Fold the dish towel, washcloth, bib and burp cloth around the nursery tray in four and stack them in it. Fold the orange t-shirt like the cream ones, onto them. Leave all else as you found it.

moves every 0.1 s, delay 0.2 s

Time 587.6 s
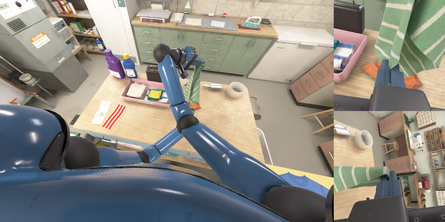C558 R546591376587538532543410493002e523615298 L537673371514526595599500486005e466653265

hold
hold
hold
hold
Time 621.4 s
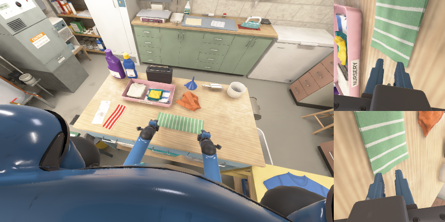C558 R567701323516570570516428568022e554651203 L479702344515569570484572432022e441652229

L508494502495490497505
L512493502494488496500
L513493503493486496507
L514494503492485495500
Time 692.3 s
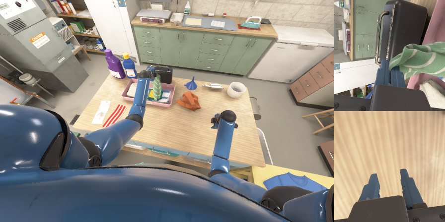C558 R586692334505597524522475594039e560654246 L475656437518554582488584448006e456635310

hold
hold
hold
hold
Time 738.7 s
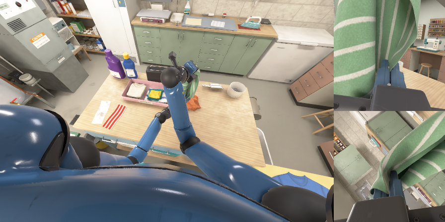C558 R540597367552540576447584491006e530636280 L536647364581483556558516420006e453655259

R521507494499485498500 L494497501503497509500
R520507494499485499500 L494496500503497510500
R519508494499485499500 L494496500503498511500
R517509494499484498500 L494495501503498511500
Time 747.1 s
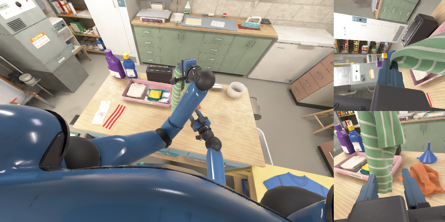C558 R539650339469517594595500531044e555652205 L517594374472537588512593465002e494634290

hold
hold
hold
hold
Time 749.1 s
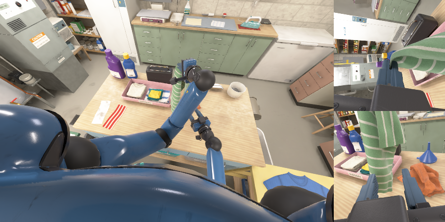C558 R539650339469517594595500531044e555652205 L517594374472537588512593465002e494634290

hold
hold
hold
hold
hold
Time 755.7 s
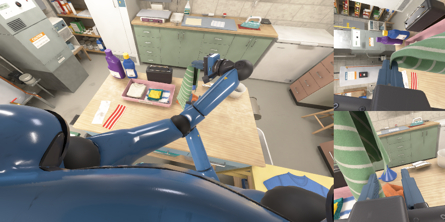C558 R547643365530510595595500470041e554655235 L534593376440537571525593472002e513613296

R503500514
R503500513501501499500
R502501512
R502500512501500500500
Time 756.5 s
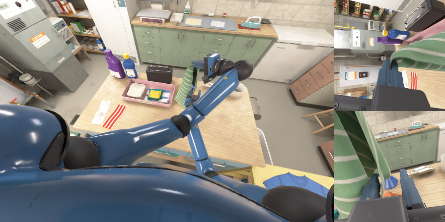C558 R549643376532507595595500468037e551654245 L534593376440537571525593472002e513613296

hold
hold
hold
R499499500
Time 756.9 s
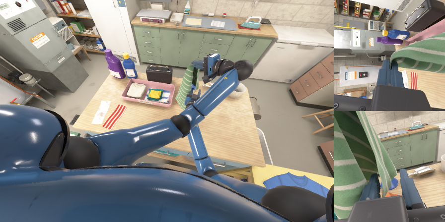C558 R549643377532507595595500468037e551654245 L534593376440537571525593473002e513613296

hold
hold
hold
hold
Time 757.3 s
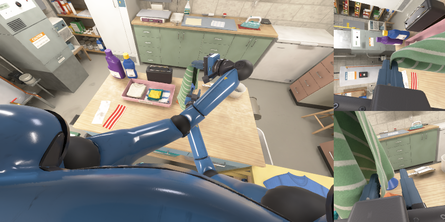C558 R549643377532507595595500468037e551654245 L534593376440537571525593473002e513613296

hold
hold
hold
hold
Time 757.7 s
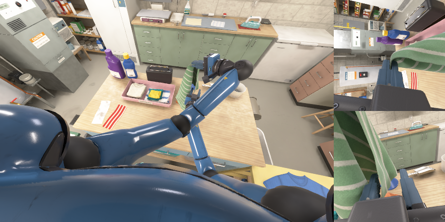C558 R549643377532507595595500468037e551654245 L534593376440537571525593473002e513613296

hold
hold
hold
hold
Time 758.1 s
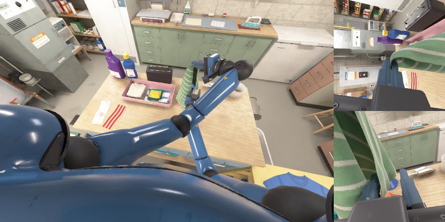C558 R549643377532507595595500468037e551654245 L534593376440537571525593473002e513613296

hold
hold
R499500500500500500491
R498500500500500500480
R497499500
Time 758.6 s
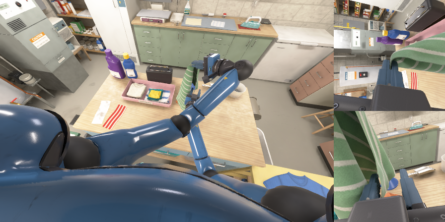C558 R549643377532507595595500468037e551654245 L534593376440537571525593473002e513613296

R497499501500500500463
R497500501
hold
R499500500
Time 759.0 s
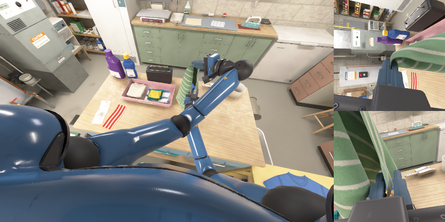C558 R548643377532507595595500468006e551654246 L534593376440537571525593473002e513613296

hold
hold
hold
hold
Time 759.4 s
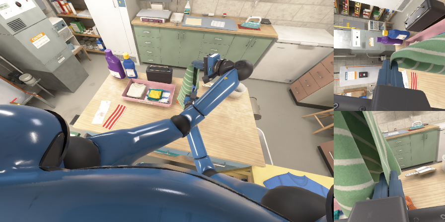C558 R547643377532507595595500468006e551654246 L534593376440537571525593473002e513613296

hold
hold
hold
hold
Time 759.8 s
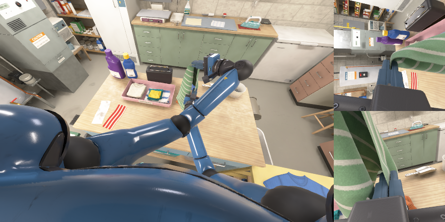C558 R547643377532507595595500468006e551654246 L534593376440537571525593473002e513613296

hold
hold
hold
hold
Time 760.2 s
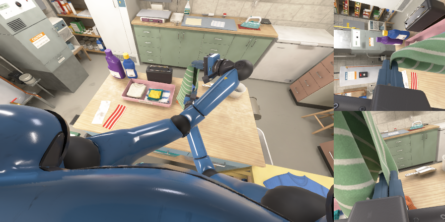C558 R547643377532507595595500468006e551654246 L534593376440537571525593473002e513613296

hold
hold
hold
hold
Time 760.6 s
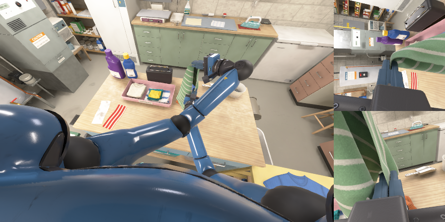C558 R547643377532507595595500468006e551654246 L534593376440537571525593473002e513613296

hold
hold
R501498498499499498500 L497500500500502499500
R503497496498498495500 L494500501499504499500
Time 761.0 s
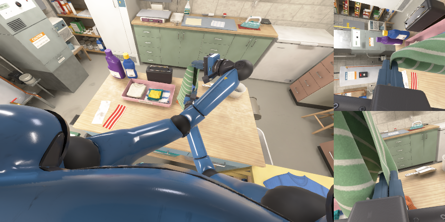C558 R547643377532507595595500468006e551654246 L534593376440537571525593473002e513613296

R505497495497497494500 L492500502498505500500
R505497495496496494500 L491501502498506500500
R506496495495496493500 L491501502498506499500
R506496494495496492500 L490501501498506499500
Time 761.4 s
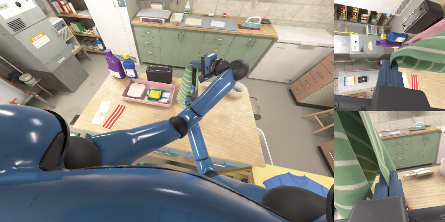C558 R549642375528509595596491473006e552654243 L531593377446539574523592468002e510617296

R506496494495496492500 L489502501498507499500
R506495493494496492500 L489503501498508500500
R506494493494495491500 L489502501498508500500
R506494493494495490500 L489503500497508499500
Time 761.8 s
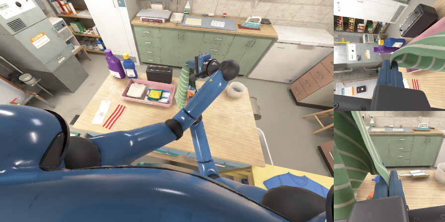C558 R552640372523514596595477480006e553654241 L526594378455542579520591463002e505622295

R506494492494495490500 L489503499497509499500
R506494491494494490500 L489504499497509499500
R505493491493494490500 L488505499497509499500
R504492491493494490500 L488504499497510499500
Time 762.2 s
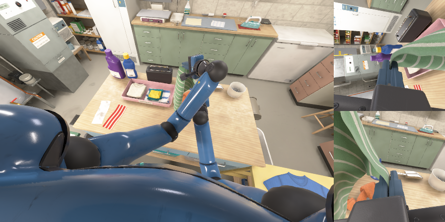C558 R555637369517521596591459493006e554655239 L521596378468547582515588456002e500627295

R504492492493494489500 L489505498497510499500
R504492491493494489500 L489506498497509499500
R503491491493494489500 L490506497497509499500
R502491491492494488500 L490506496497509500500
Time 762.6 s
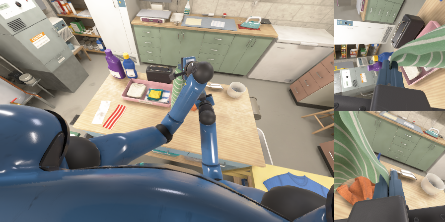C558 R557634365513528595584446505006e555655238 L517598377480550584510586451002e494632294

R502491491492493487500 L490506495497509500500
R502491490492493487500 L489507495497508499500
R502491490491493487500 L490508494497508499500
R501490490491493487500 L490509493497508499500
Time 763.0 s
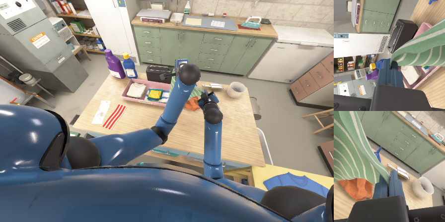C558 R558630360509539592569431522006e555654241 L511601375493555583503584445002e487636294

R501490490492494487500 L490510492497508499500
R501490490492494488500 L490510491498507500500
R501490490492493488500 L490510490498507500500
R501489490492494488500 L492510490497507499500
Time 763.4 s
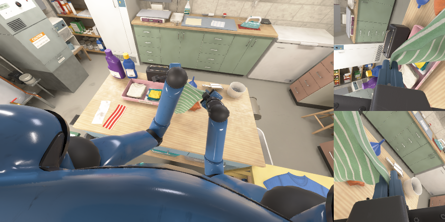C558 R558626356508547588554424536006e555654247 L508605371502557582498582443002e481640291

R501489491493494489500 L492510490497507499500
R500489491493494490500 L492511490498507500500
R500490491493495490500 L492510490498506500500
R500490492494495490500 L493509490498506499500
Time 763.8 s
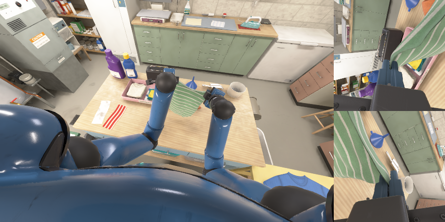C558 R559621351509556582534421551006e555652254 L504611366513560579491580440002e474644288

R499491492494495491500 L494509491498505499500
R499491492494496492500 L495509491498505500500
R499493493495496493500 L495508491498504500500
R499494495496497494500 L496507493499504500500
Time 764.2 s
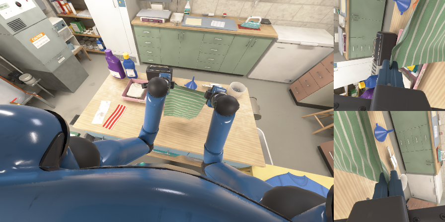C558 R558617348511561578521422559006e554650261 L501614363519562576488578439002e470647284

R500496497 L498503496
R500498499499499499500
hold
hold
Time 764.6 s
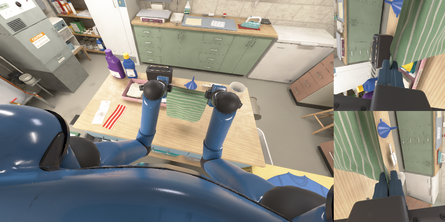C558 R558616347512564576514423562006e553648264 L500616361522563575486578439002e468648282

hold
hold
hold
hold
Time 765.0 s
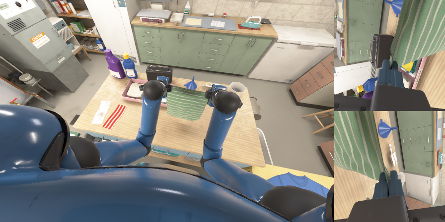C558 R558616347512564576514423562006e553648264 L500616361521563575486578439002e467648282

hold
hold
hold
hold
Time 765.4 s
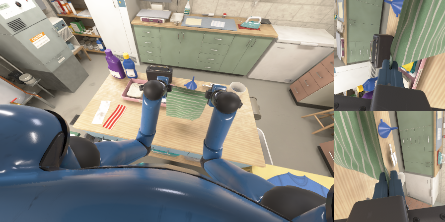C558 R558616347512564576514423562006e553648264 L500616361521563575486578439002e467648282

hold
hold
hold
hold
hold
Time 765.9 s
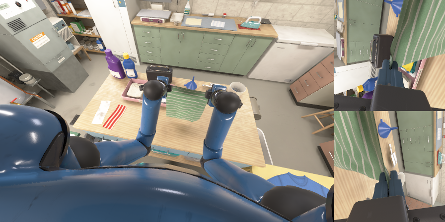C558 R558616347512564576514423562006e553648264 L500616361521563575486578439002e467648282

hold
hold
hold
hold
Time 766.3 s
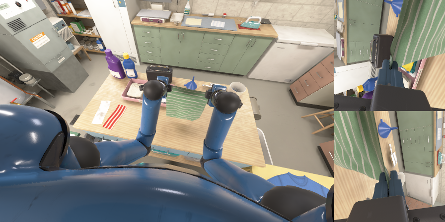C558 R558616347512564576514423562006e553648264 L500616361521563575486578439002e467648282

hold
hold
hold
hold
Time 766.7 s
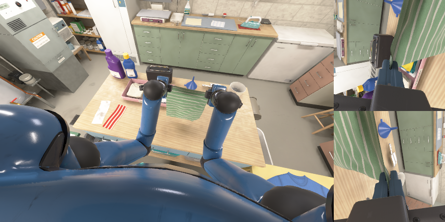C558 R558616347512564576514423562006e553648264 L500616361521563575486578439002e467648282

hold
hold
hold
hold
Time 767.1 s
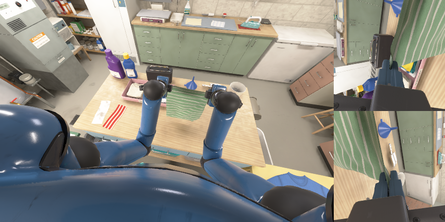C558 R558616347512564576514423562006e553648264 L500616361521563575486578439002e467648282

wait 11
B495499500
B483499500
L500499497 B468498500
B456497499
B448497500
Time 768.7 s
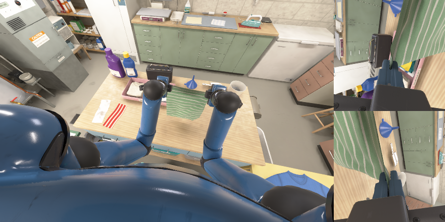C559 R558617346512565575514424563006e553648263 L500617360521564574486577438002e467648281

B447497500
B452497500
B463498500
B477499500
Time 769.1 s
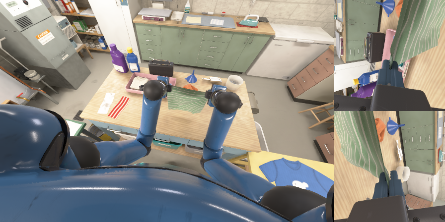C558 R558615348512563577514422562006e554649267 L500615362521562575486578439002e468649285

hold
hold
hold
hold
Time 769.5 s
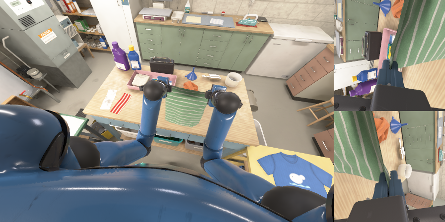C558 R558616347512564576514423562006e553648263 L500616360521563575486578438002e467648281

hold
hold
hold
hold
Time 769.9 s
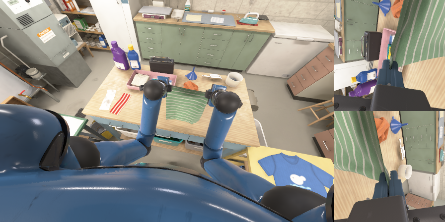C558 R558616347512564576514423562006e553649265 L500616361521563575486578439002e468648283

hold
hold
hold
hold
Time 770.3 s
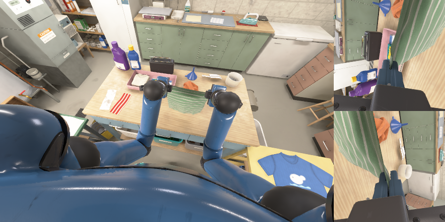C558 R558616347512564576514423562006e553648263 L500616360521563575486577438002e467648281

hold
hold
hold
hold
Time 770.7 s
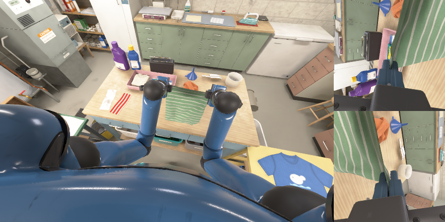C558 R558616347512564576514423562006e553648265 L500616361521563575486578439002e467648283

hold
hold
hold
hold
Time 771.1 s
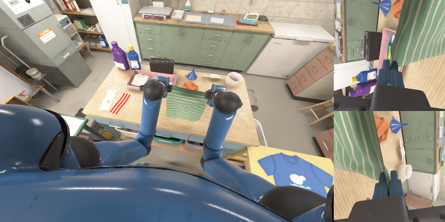C558 R558616347512564576514423562006e553648264 L500616361521563575486578439002e467648282

hold
hold
hold
hold
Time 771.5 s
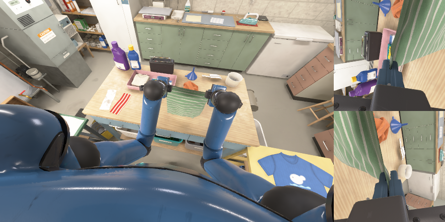C558 R558616347512564576514423562006e553648264 L500616361521563575486578439002e467648282

hold
hold
hold
hold
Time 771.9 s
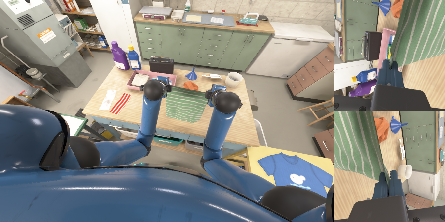C558 R558616347512564576514423562006e553648264 L500616361521563575486578439002e467648282

hold
hold
hold
hold
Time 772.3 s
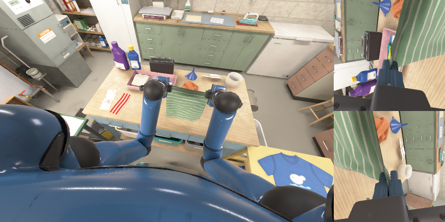C558 R558616347512564576514423562006e553648264 L500616361521563575486578439002e467648282

hold
hold
hold
hold
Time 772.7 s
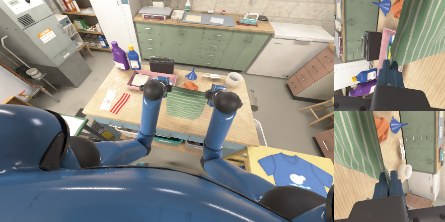C558 R558616347512564576514423562006e553648264 L500616361521563575486578439002e467648282

hold
hold
hold
hold
